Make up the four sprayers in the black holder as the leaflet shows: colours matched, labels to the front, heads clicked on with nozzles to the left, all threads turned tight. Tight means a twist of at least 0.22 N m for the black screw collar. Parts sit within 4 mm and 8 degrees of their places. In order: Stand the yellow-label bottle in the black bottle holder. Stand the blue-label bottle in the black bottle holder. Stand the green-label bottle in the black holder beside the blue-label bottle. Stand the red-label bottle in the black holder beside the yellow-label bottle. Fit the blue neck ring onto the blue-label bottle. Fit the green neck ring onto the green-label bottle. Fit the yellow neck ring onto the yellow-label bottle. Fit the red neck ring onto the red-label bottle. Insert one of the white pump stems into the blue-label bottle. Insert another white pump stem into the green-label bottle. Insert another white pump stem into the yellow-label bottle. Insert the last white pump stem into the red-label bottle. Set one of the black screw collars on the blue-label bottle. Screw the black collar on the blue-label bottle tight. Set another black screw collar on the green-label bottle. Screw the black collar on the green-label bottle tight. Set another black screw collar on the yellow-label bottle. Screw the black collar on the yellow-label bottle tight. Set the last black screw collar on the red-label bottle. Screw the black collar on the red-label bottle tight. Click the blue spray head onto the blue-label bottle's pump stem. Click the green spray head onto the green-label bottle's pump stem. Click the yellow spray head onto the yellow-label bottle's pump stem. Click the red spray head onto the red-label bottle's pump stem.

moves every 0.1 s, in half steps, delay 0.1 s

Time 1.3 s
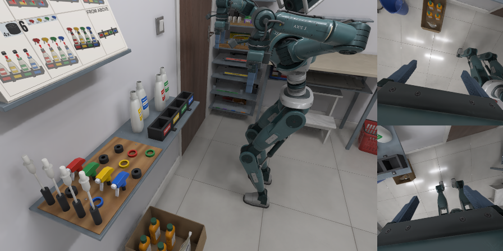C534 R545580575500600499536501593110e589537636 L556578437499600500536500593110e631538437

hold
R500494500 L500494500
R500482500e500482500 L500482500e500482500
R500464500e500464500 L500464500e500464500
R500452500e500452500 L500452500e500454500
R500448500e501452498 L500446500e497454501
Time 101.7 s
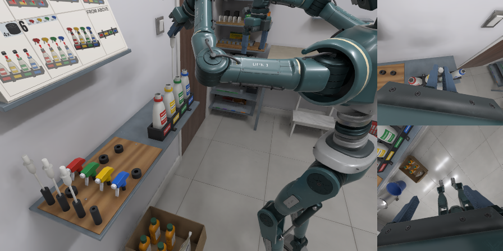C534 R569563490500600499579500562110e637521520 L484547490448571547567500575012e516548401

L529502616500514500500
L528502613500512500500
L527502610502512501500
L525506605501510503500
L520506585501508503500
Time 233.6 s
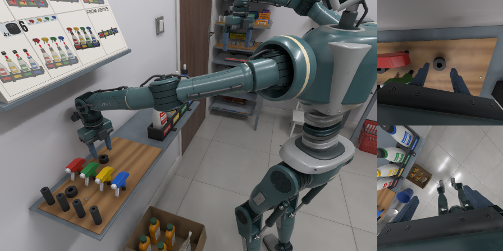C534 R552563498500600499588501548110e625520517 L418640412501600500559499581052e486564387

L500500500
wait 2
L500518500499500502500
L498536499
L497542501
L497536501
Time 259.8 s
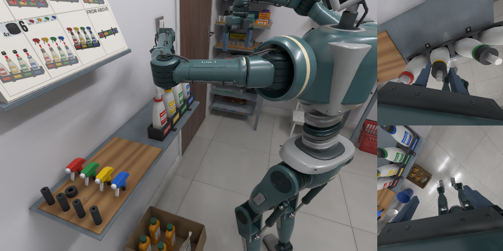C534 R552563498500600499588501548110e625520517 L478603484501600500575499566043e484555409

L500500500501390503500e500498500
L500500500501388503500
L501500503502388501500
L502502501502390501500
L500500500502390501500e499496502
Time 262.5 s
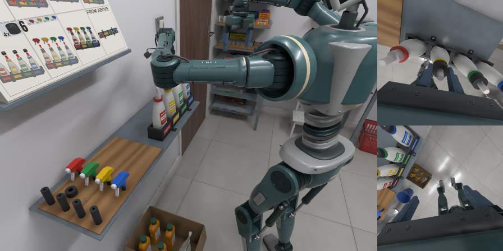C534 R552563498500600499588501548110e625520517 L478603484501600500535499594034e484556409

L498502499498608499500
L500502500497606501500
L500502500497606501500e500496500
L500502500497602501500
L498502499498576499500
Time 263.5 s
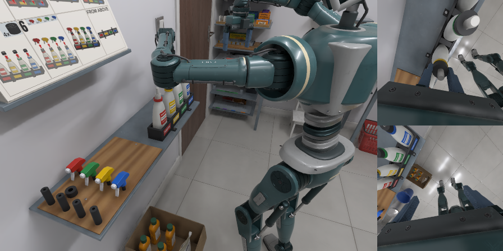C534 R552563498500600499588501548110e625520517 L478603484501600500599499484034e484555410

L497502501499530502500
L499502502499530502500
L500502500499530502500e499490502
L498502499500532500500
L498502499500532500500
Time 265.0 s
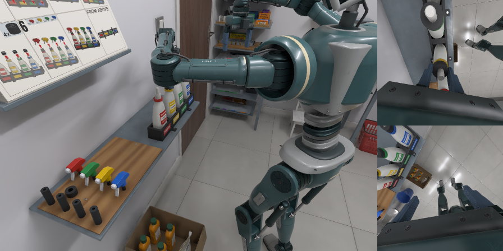C534 R552563498500600499588501548110e625520517 L478603484500600500575499434034e484555410

hold
hold
hold
hold
L500500500500482500500
L500500500500468500500
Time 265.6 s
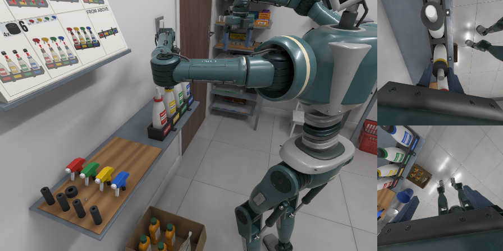C534 R552563498500600499588501548110e625520517 L478603484501600500577499436034e484555410

L500500500500476500500
L499500502500492500514
hold
hold
hold
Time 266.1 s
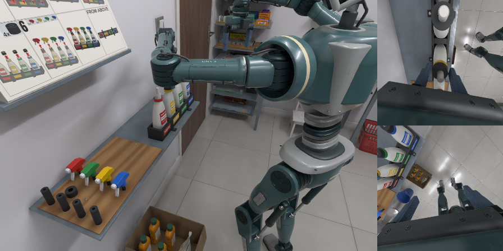C534 R552563498500600499588501548110e625520517 L478603484501600499585499448047e484555410

hold
hold
L500482500
L501460498500500500504
L505442498
L513432495
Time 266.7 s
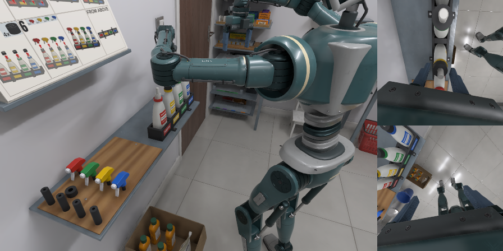C534 R552563498500600499588501548110e625520517 L478599484501600500585499448050e484554410

L528432489
L541436484
L538452485500498500500
L529468490
L516486494500500500500
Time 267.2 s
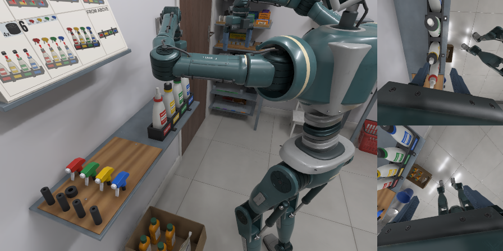C534 R552563498500600499588501548110e625520517 L485583481501600500585499448052e484549409

L505496498e500494496
Le500494500
hold
hold
B497503500
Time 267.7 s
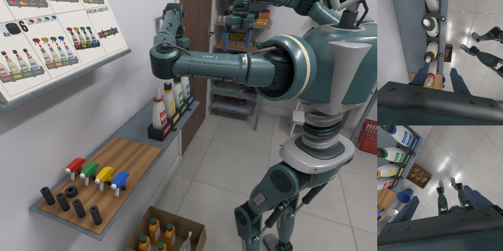C534 R552563498500600499588501548110e625520517 L487581480501600500585499448052e484548409

B492509500
B486516500
B481523500
B476528500
B472532500
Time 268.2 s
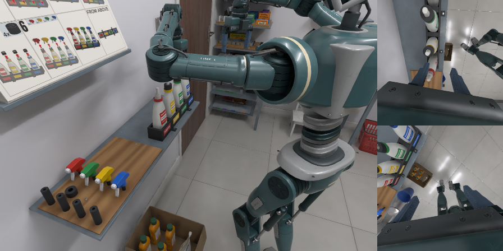C534 R549563491500600499588501548110e622520510 L485581473501600500585499448052e482548402

B470534500
B469536500
B470536499
B471534499
B473530500
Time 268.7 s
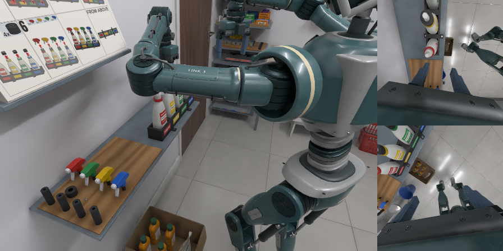C534 R541563469500600499588501548110e614520488 L476581451501600500585499448052e473548379

B476527500
B481522500
B486516500
B492509500
hold
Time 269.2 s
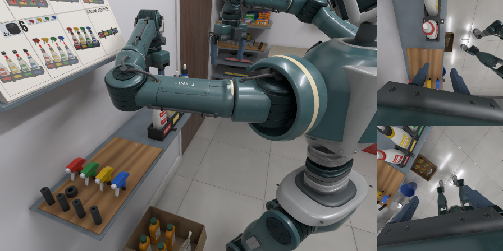C534 R535563452500600500588500548110e608520471 L470581434501600500585499448052e467548363

hold
hold
hold
hold
L493514483500492500500
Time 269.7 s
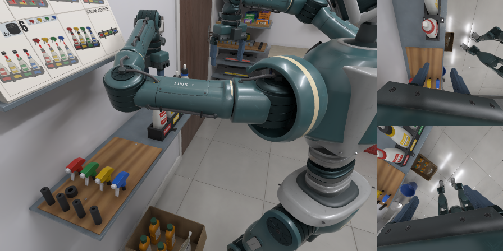C534 R535563452500600499588501548110e608520470 L470581434501600500585499448052e467548362

L485530466500482500500
L476546449500474500500
L470554442500468500500
L467558438500464500500
L469556439500462500500
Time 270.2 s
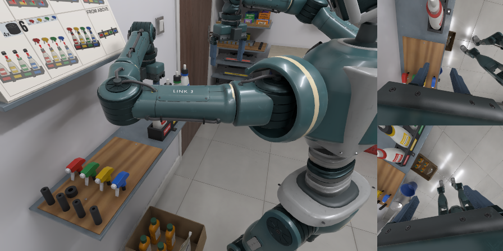C534 R535563451500600499588501548110e608520470 L466589425501600500593499463052e467551351

L471552440500460500500
L472550442500462500500
L471550444500462500500
L471548444502462501500
L470546446502462501500
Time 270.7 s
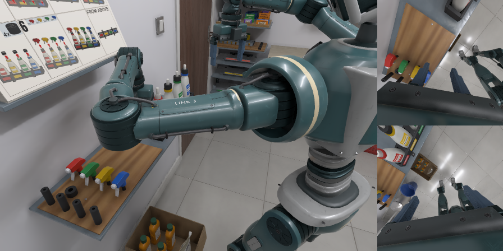C534 R535563451500600499588501548110e608520470 L457603409501600500600499498052e469553335

L470546446500462500500
L469544448500462500500
L467542449500462500500
L462540449500462500500
L458538449500462500500
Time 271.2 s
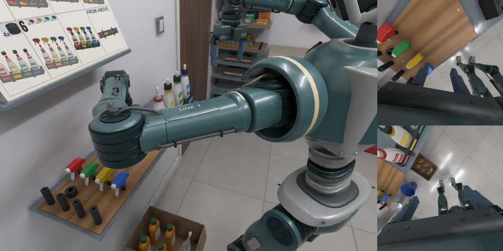C534 R535563451500600499588501548110e608520470 L449615395500600501595500532052e473553324

L452534453500462500500
L448530455500462500500
L442526459500462500500
L437522461499462502500
L430516465499462502500
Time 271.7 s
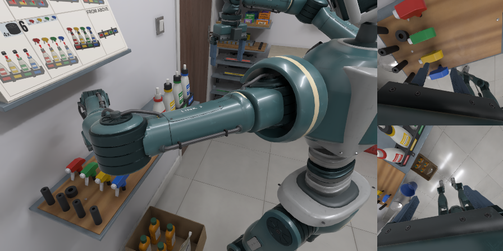C534 R535563451500600499588501548110e608520470 L436623383501600501578499563052e474552320

L426512469500462500500
L421506471500462500500
L417502474499462502500
L417500478499466502500
L422502483499470502500e481510559
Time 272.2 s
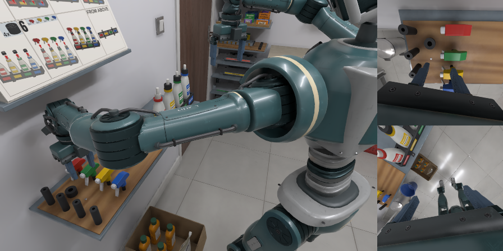C534 R535563451500600499588501548110e608520470 L416626375500600500551500586052e471555327

L445508489499478502500e484510552
L467512495499486502500
L488512497
L496504500
hold
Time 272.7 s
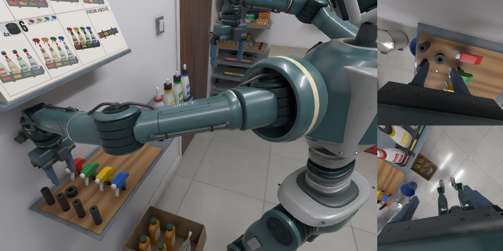C534 R535563451500600499588501548110e608520470 L403629372500600500535500594052e468558338

L499500502
hold
hold
hold
L501520498
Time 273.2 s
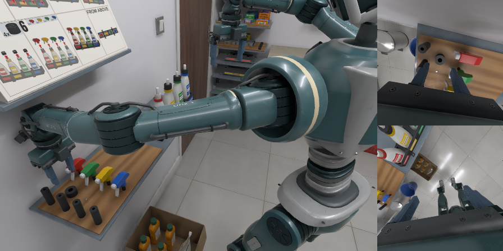C534 R535563451500600499588501548110e608520470 L403629372500600500536500593052e468558339

L501540498
L502550501
L502550501
L500550500502500501500
L500548500
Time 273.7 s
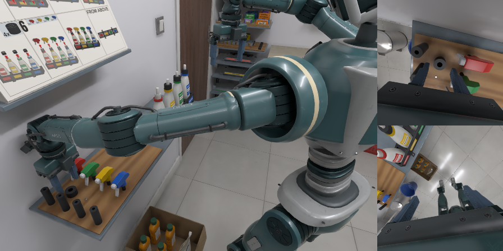C534 R535563451500600499588501548110e608520470 L404639372500600500536500593052e468562341

L500544500
L500536500
L499522502
hold
hold
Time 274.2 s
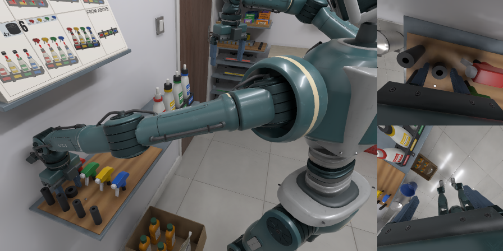C534 R535563451500600499588501548110e608520470 L403648372500600500536500593052e469567345

L500500500500500500474
hold
L500500500
hold
hold
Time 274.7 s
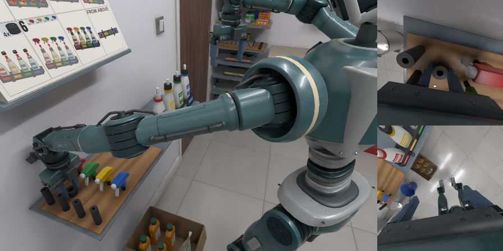C534 R535563451500600499588501548110e608520470 L403648372500600500536500593034e469567345

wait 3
L500476500500496500500
L504448497500494500500
L511422492500488500500
L524412487500484500500
L544422483500482500500
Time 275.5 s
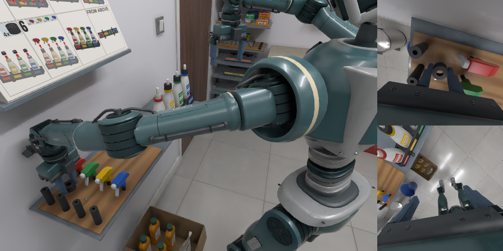C534 R535563451500600499588501548110e608520470 L404639372500600500531500595034e469562339

L566446483500482500500
L588468493501480498500
L604478510501476498500
L604480532499474497500
L598476549499474497500
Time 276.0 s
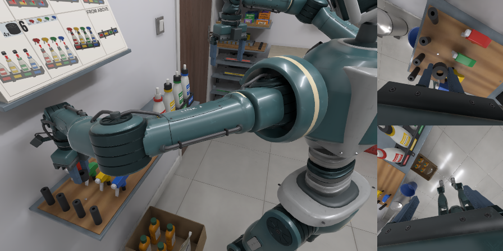C534 R535563451500600499588500548110e608520470 L422625370499600501514500599034e475551318

L590472563501474498500
L584468571500474500500
L578466579500474500500
L569464584500474500500
L563464587500472500500
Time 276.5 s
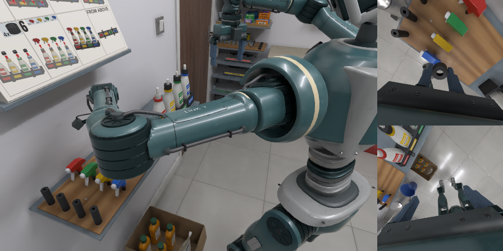C534 R535563451500600499588500548110e608520470 L446617385499600500490500600034e476550317

L557462589500472500500
Re500500500 L553462594502472501500e472510573
L549460597502474501500
L544458598502474501500
L539460599500474500500
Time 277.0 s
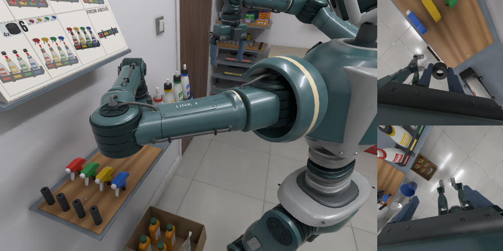C534 R535563451500600499588500548110e608520470 L461607409499600500466500594034e469554334

L532458600500474500500
L529454602502474501500
L523452602502474501500
L516450601502476501500
L508446599502478501500e515474603
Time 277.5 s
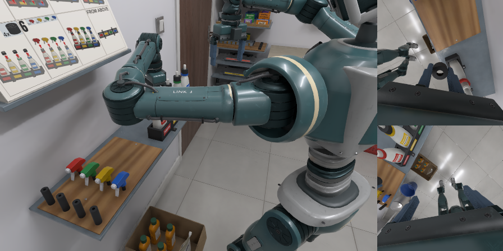C534 R535563451500600499588500548110e608520470 L470596435500600500445500583034e467554362

L499444595502480501500e524466598
L493450581502482501500
L490464564501486503500
L490486540
L492504521500496500500
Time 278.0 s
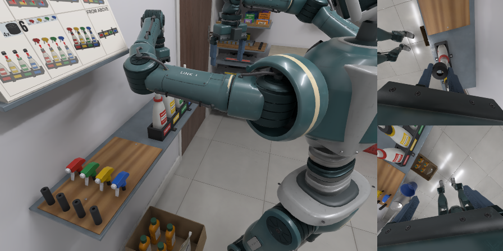C534 R535563451500600499588501548110e608519470 L471583458500600500431500573034e473547385

L497510507
hold
hold
hold
hold
hold
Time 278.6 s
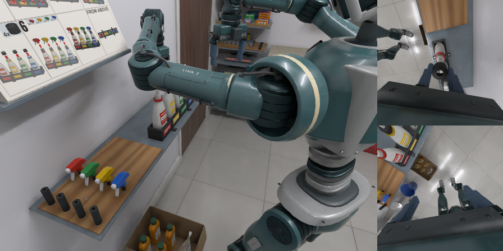C534 R535563451500600499588501548110e608519470 L470584461500600500430500571034e475547388

hold
L496522498
L495546496
L495566496
L498568499
L500556500
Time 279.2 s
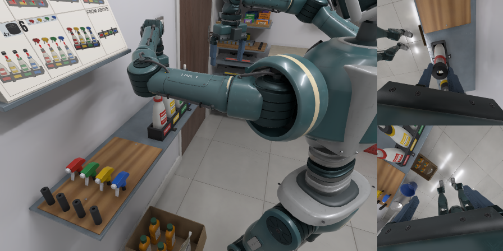C534 R535563451500600499588501548110e608519470 L469594460500600500430500571034e474551387

L502536501
L500516500
hold
L500500500
hold
L500500500500504500500
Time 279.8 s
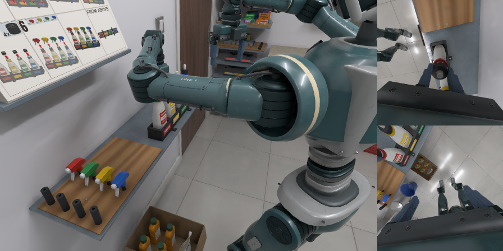C534 R535563451500600499588501548110e608519470 L469600460500600500430500571034e474555386

L500504500500516500500
L500506500500534500500e498494499
L500506500500568500500
L498504499498596499500
L500504500496612498500
